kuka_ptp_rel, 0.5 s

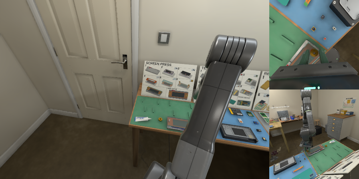R joints -7 48 92 0 40 -152, 543 -3 47, 0 0 -100, -35 -94 0, 33. Torso joints 475. Base. Camera -99 51 726, 63 46 -63, 59 -81 0

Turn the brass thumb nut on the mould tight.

PTP_REL {A1 -0.03, A2 -0.09, A3 0.12, A4 0.03, A5 -0.06, A6 -0.16}
GRIP(0.7)
